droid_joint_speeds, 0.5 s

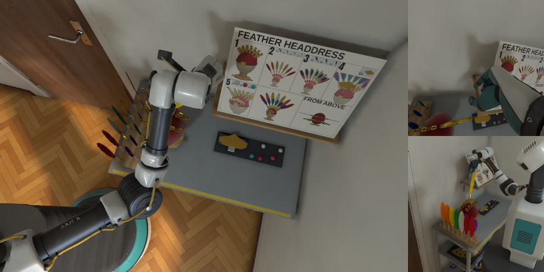R joints 48 53 77 43 -87 31, 536 -596 471, 24 25 -94, 78 -63 3, 12, tips 15 28 124, 15 66 126, 7 43 74, -10 40 66, -21 39 59. Torso joints 449. Base. Camera 140 -614 1171, 28 0 -96, 3 -100 1

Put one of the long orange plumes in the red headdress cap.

[0.10, -0.79, -0.10, -1.26, -0.23, 0.41, 0.88, 0.000, 0.000, 0.000, 0.000, 0.000, 0.000, 0.000, 0.000, 0.000, 0.000, 0.000, 0.000, 0.000, 0.000, 0.000, 0.000, 0.000, 0.000, 0.000]
